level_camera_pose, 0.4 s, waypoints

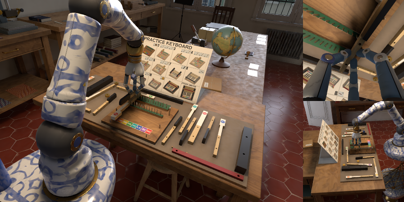R -57 481 823, -1 100 1, -87 -1 49, 14, tips 0 -14 148, 13 8 146, -14 8 147. Base. Camera 585, 3 55 84, 100 -5 0
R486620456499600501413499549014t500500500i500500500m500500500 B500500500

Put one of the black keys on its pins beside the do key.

R486623455499600500411499547000t500516492i497489496m502490497
